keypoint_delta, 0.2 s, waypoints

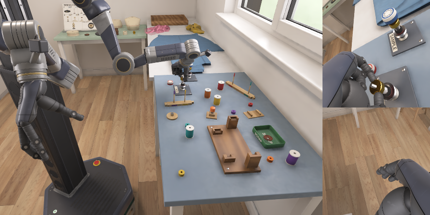R -237 336 372, 56 83 -3, -51 32 -80, 96, tips 15 -12 123, 21 106 124, 4 106 125, -13 107 122, -28 104 102. L 107 527 1015, -1 100 0, 32 0 -95, 11, tips 18 -28 107, 18 -64 108, 6 -45 63, -10 -42 56, -22 -42 51. Base. Camera 591, -1 57 82, 100 1 0

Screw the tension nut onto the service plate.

R499500500 L500500499502500514496500486t500489495i502513494m500500500r500500500l501501500 B500500500
